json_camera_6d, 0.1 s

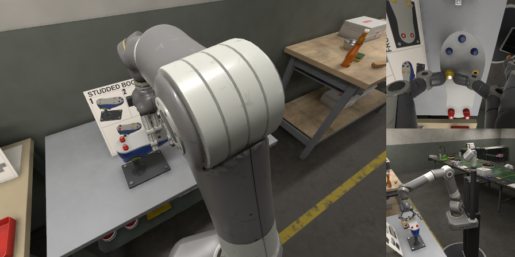R -148 -9 693, 0 70 72, 46 64 -62, 12, tips 0 -21 157, 30 108 170, 0 15 159, -30 108 170. Base. Head -14 46. Camera 693, 0 -70 -72
{"arm": {"position": [-0.148, -0.009, 0.693], "rotation": [0.886, -0.330, 0.325, 0.463, 0.636, -0.617], "gripper": 0.012, "thumb": [0.000, -0.021, 0.157], "index": [0.030, 0.108, 0.170], "middle": [0.000, 0.015, 0.159], "ring": [-0.030, 0.108, 0.170]}, "base": [0.000, 0.000, 0.000], "head": [-0.245, 0.800]}

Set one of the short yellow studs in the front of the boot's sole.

{"arm": {"position": [-0.149, -0.010, 0.692], "rotation": [0.886, -0.330, 0.326, 0.464, 0.636, -0.617], "gripper": 0.009, "thumb": [0.000, -0.019, 0.157], "index": [0.030, 0.108, 0.170], "middle": [0.000, 0.014, 0.159], "ring": [-0.030, 0.107, 0.170]}, "base": [0.000, 0.000, 0.000], "head": [-0.244, 0.800]}
